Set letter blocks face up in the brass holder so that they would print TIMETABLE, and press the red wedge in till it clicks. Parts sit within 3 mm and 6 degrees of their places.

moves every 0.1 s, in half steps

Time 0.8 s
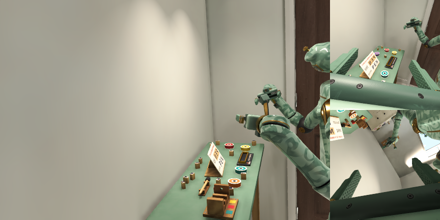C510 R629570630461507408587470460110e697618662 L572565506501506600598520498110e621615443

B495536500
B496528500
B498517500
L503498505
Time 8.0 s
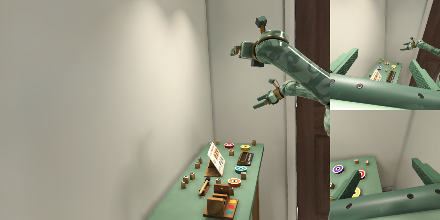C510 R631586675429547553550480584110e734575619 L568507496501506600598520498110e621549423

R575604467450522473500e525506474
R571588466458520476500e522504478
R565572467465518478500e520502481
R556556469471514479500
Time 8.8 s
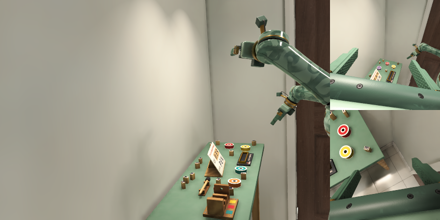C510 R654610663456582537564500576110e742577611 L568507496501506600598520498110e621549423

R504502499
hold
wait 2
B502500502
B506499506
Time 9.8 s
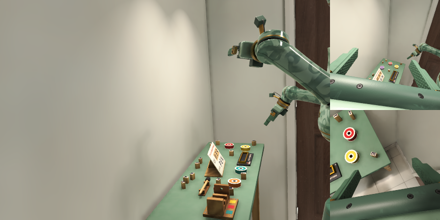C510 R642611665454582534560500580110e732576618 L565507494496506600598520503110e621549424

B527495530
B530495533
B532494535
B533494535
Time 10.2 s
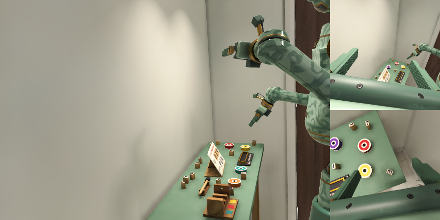C510 R618611668451582530552500585110e712576630 L558507490486506599597520513110e622549426

B534494536
B533494535
B532495534
B529495532
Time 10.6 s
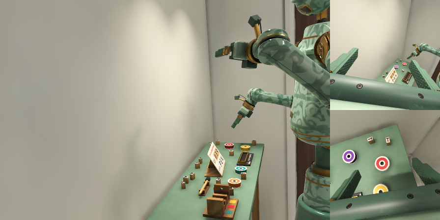C510 R591611668448582524542500591110e689576641 L551507485475507597595520523110e621549428

B526495529
B523496525
R502498500 B519497520
B514497515
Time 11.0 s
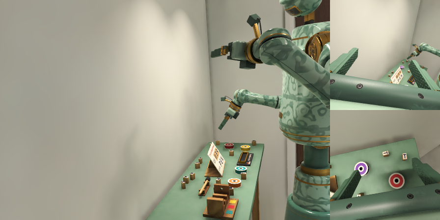C510 R574611666447582520536500593110e672576647 L548507481468507595593520530110e621549429

B509498510
B504499505
hold
hold
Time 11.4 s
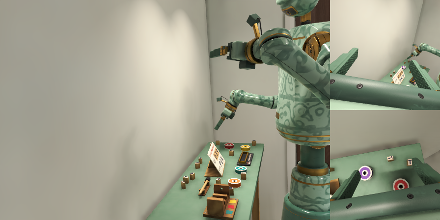C510 R568610665446582519533500594110e668576648 L546507479466506594592520532110e621549430

hold
hold
R489514506500500500460
R479532513500500500460
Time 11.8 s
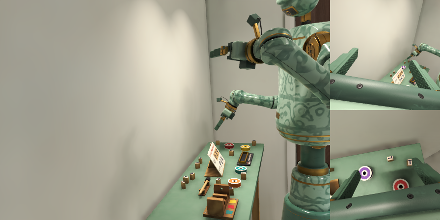C510 R567612666446582519533500594099e667577648 L546507479466506594592520532110e621549430

R470544519500500498460
R464552522
R466546520
R477534514500502500500
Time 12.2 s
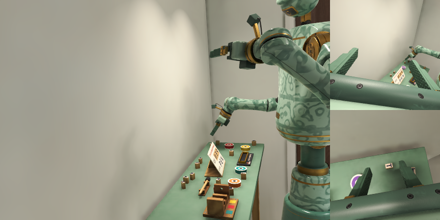C510 R560621670447583519533500594059e660577649 L546507479466506594592520532110e621549430

R488518508
R498504502500500500500
R502500498500500500497
R500500500500500500500
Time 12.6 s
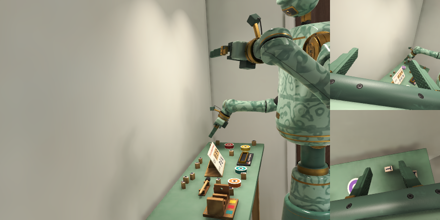C510 R558625671447583519534500594056e658578648 L546507479466506594592520532110e621549430

R500500500
hold
hold
hold
R493524507500500498478
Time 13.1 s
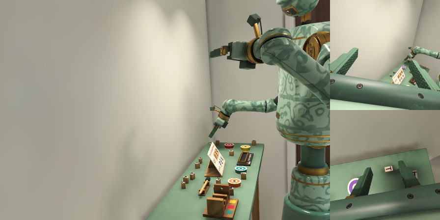C510 R558625671447583519534500594056e658578648 L546507479466506594592520532110e621549430

R486548512500498498500
R484554511
R490548508
R495536503
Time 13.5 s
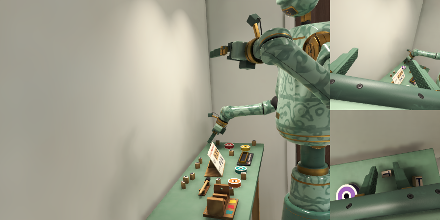C510 R555636673448583519533500594034e653578648 L546507479466507594592520532110e621549430

R500526500
R500514498
R500504500
hold
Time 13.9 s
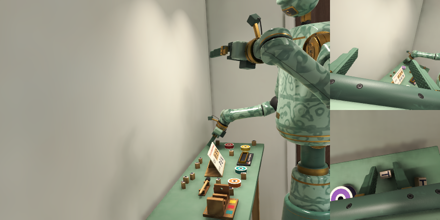C510 R555640673448583519533500594034e652578647 L546507479466506594592520532110e621549430

hold
R500500500500500500466
hold
hold
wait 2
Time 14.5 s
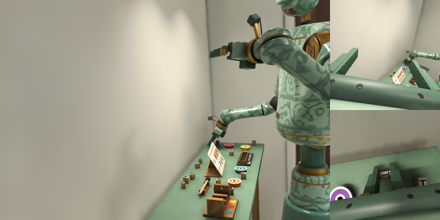C510 R555640673448583519533499594021e652578648 L546507479466506594592520532110e621549430

hold
R502494500
R502474500
R503450496500498500500
R509436483500488500500
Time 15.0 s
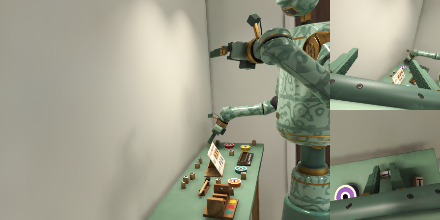C510 R555634673448583518532499595021e654578648 L546507479466506594592520532110e621549430

R517434471500478500500
R523456463500470500500
R526482458500464500500
R526496454498462500500
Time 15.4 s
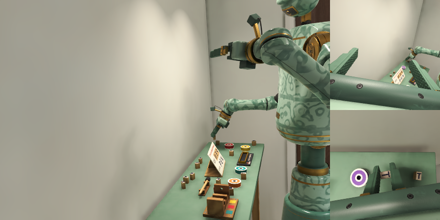C510 R559625667445583509515499599021e662574655 L546507479466506594592520532110e621549430

R528500454498464500500
R530500455500464500500
R530500457500464500500
R528500454500464500500
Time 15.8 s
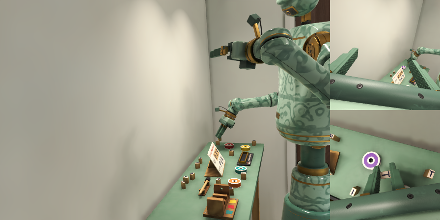C510 R566624655445583492484499599021e668569661 L546507479466506594592520532110e621549430

R528500454500464500500e515480519
R530502457498464498500e513482519
R530500457500464498500e508480522
R530500455500464500500e506480521
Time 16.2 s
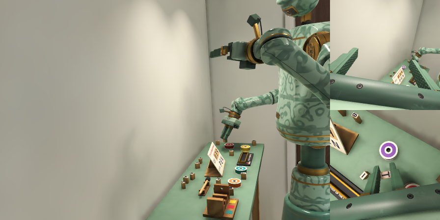C510 R573624645450583477457499590021e671565665 L546507479466506594592520532110e621549430

R532500457498464500500e505480519
R532500457498464500500
R530500457500466500500
R532500457500466500500
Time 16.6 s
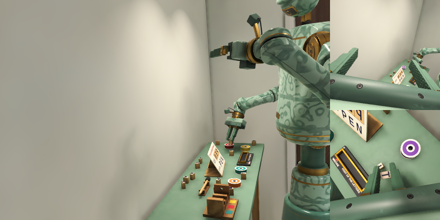C510 R579624637457583465437500578021e671561669 L546507479466506594592520532110e621549430

R532500459500464500500
R532500459500464500500
R532500457500464498500
R534506459500464498500
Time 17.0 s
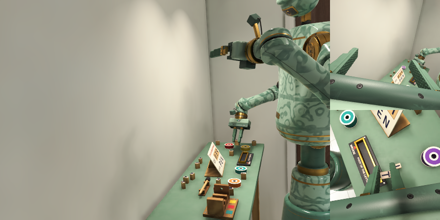C510 R587625626470583454416500555021e670559671 L546507479466506594592520532110e621549430

R531516461500468500500
R521530473500476500500
R511538486500486500500
R505526495
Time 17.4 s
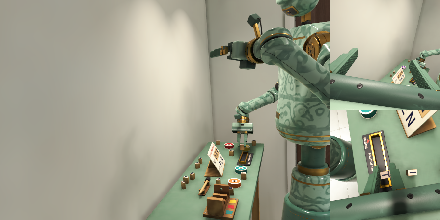C510 R591631619479583449407500538021e668561669 L546507479466506594592520532110e621549430

R502508498
hold
hold
R504500503
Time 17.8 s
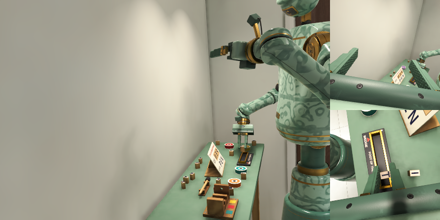C510 R592632619479583449407500538021e668562669 L546507479466506594592520532110e621549430

R508500503e509500497
R509500504
R512502502
R511504504
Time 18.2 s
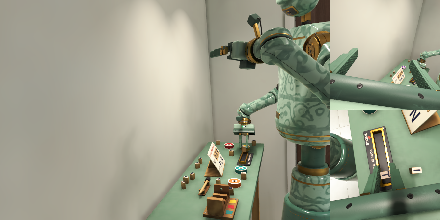C510 R594632620479583449407500538021e670561669 L546507479466506594592520532110e621549430

R509504504
R507506505
R505506505
R501506504
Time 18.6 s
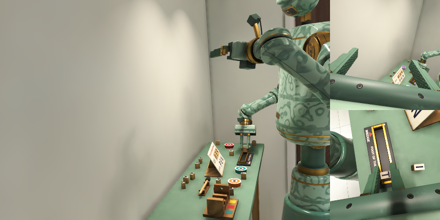C510 R595633621479583449407500538021e671560669 L546507479466506594592520532110e621549430

R502508502
R502512502
R502512502
R501510504
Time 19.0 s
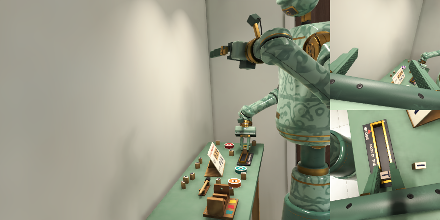C510 R596635621479583449407500538021e671561668 L546507479466506594592520532110e621549430

R503508507
R503508507
R501508504
hold
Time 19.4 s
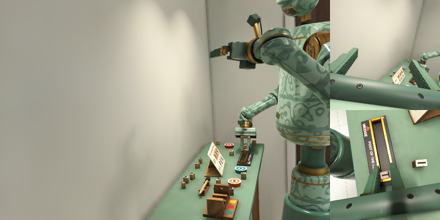C510 R596637622479583449407500538021e671562668 L546507479466506594592520532110e621549430

R500502502500502498500
hold
R500502502500500500500
hold
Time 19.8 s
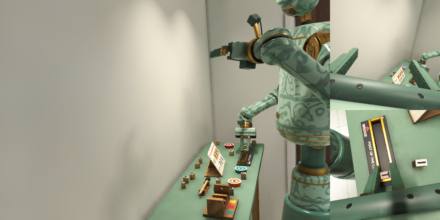C510 R596637622479583448408500538021e671562668 L546507479466506594592520532110e621549430

hold
R502502502502500500513
hold
hold
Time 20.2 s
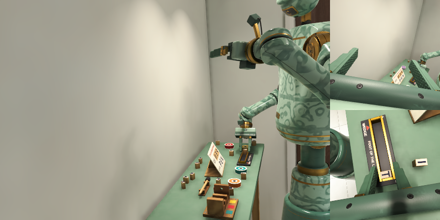C510 R596638623479583449407500538034e671562668 L546507479466506594592520532110e621549430

hold
R500496498
R500482498
R496464501
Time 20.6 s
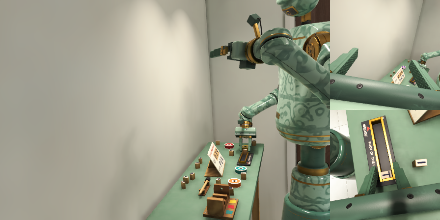C510 R596636623479583449408500538034e671561669 L546507479466506594592520532110e621549430

R480454509500504500500
R460454517500508498500
R441472524502512498500e467508502
R432494529504514499500
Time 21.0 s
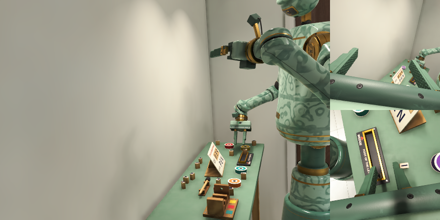C510 R588628626477584451410500543034e667559672 L546507479466506594592520532110e621549430

R445512523502512500500
R467520516502508500500
R486514508
hold
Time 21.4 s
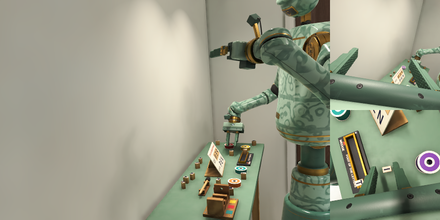C510 R579631630474585454413500549034e661563669 L546507479466506594592520532110e621549430

hold
R495514495500500500500
R492528490
R494532489
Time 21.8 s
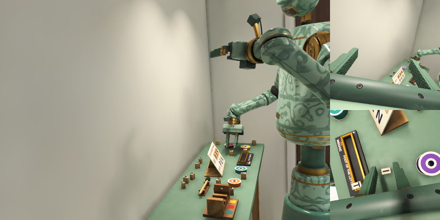C510 R578634629474585454413500549034e660565667 L546507479466506594592520532110e621549430

R497530491
R499522496
R498514500
R500508500
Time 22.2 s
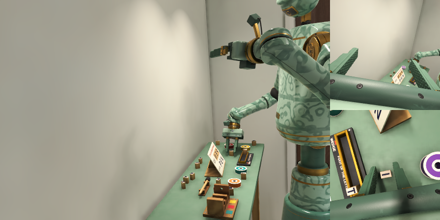C510 R578639628474585454413500549034e659567665 L546507479466506594592520532110e621549430

hold
hold
R500500500500500500466
hold
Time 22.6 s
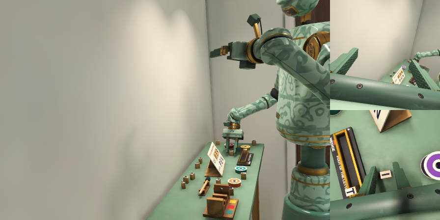C510 R578640627474585454413500549034e659568664 L546507479466506594592520532110e621549430

hold
hold
R502496500
R502474500
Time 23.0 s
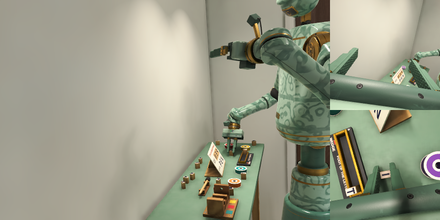C510 R578639627474585454413500549021e659567664 L546507479466506594592520532110e621549430

R505448497500498500500
R523432486500494500500e519470528
R543432473498490500500e530468528
R564464459498486500500
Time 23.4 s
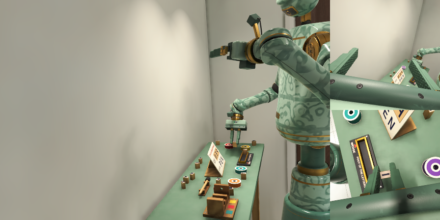C510 R584625624476585453410499544021e663561670 L546507479466506594592520532110e621549430

R574504452500484500500
R553532467500488500500
R525542484498494500500
R509528495
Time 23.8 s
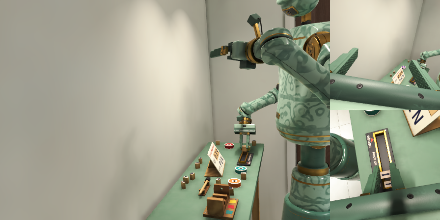C510 R594632617480585451407500538021e669561669 L546507479466506594592520532110e621549430

R502510500
hold
hold
R502504502
R501508504502498500500
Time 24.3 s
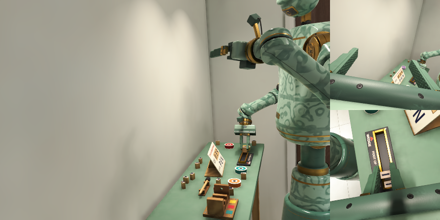C510 R594632617480585451407500538021e669562668 L546507479466506594592520532110e621549430

R501510504
R502510502
R500510502
R500512502
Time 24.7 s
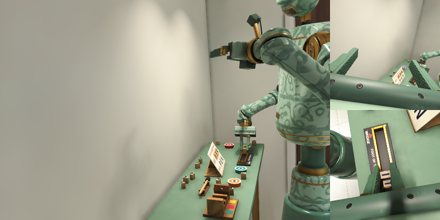C510 R594635618480585451407499537021e669563668 L546507479466506594592520532110e621549430

R503510505
R503510507
R503508507
R502508502
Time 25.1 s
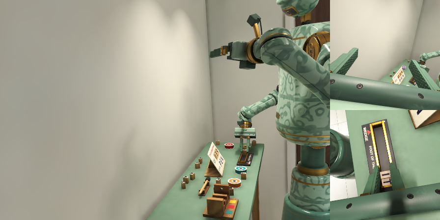C510 R595637619480585451407499537021e669563667 L546507479466506594592520532110e621549430

hold
hold
R500502500500502500513
hold
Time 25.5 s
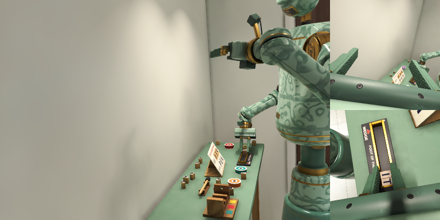C510 R595638619480585451407500537034e669563667 L546507479466506594592520532110e621549430

R500500500
hold
R500494500
R500476500
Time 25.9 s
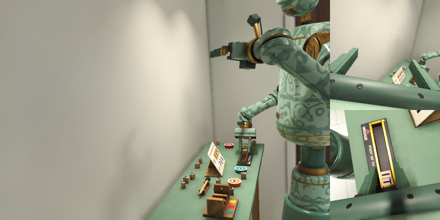C510 R595637619480585451407500538034e669563667 L546507479466506594592520532110e621549430

R499458494500498500500e504486513
R488454467500494500500e488502500
R472460438500490500522e466524484
R463476420498488500500
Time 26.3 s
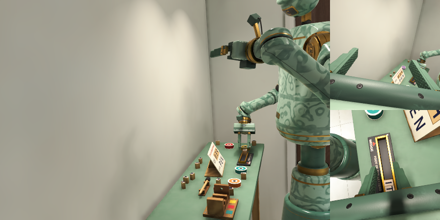C510 R592628612482585451406499534038e666564667 L547507479466506594592520532110e621549430

R461490414498488500500
R461496414500488500500
R462496414500488500500
R462498414498488500500e442538439
